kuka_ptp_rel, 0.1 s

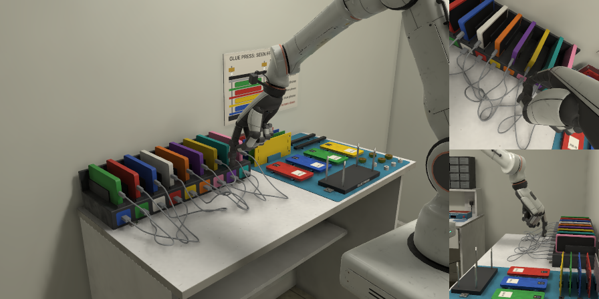R joints 2 22 100 3 51 -30, 627 49 133, -37 13 -92, 93 14 -35, 0, tips 46 111 134, 41 156 172, 7 58 91, -14 53 84, -31 53 78. Torso joints 518. Base. Camera -288 748 572, 79 -51 -34, -55 -84 -2

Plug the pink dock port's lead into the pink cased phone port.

PTP_REL {A1 0.01, A2 0.08, A3 0.13, A4 0.13, A5 -0.23, A6 -0.02}
